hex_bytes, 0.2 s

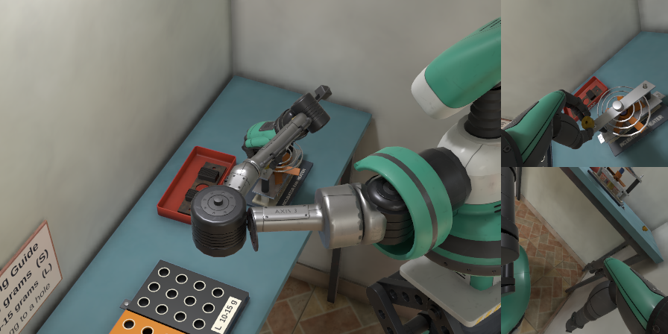R 466 1430 1321, 0 100 1, -99 0 17, 96, tips 15 -12 123, 21 106 124, 4 106 125, -12 107 122, -28 104 102. L 33 1184 1229, -1 100 0, 87 1 -50, 19, tips 15 -29 124, 23 -64 125, 6 -63 125, -10 -43 56, -22 -42 51. Base. Camera 2123, 0 70 71, 100 0 0

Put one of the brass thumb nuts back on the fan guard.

80080080080080080000080080080080080080080080080080080080080080080080A803859800800800F51800800800800800800800800800800800800800800800800800800
